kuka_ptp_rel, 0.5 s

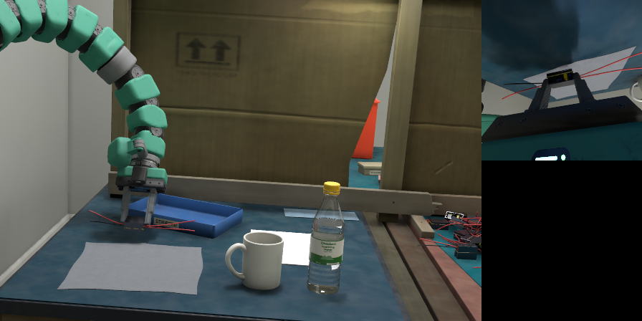R joints -11 16 -24 21 8 21 130, 494 142 53, -1 -56 -83, 100 -2 0, 44. Torso joints 278. Camera 782 -1292 512, -4 98 -21, 100 5 6

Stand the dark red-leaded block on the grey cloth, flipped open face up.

PTP_REL {A1 0.07, A2 -2.46, A3 12.37, A4 4.76, A5 0.31, A6 -7.32, A7 -16.85}
GRIP(32.9)
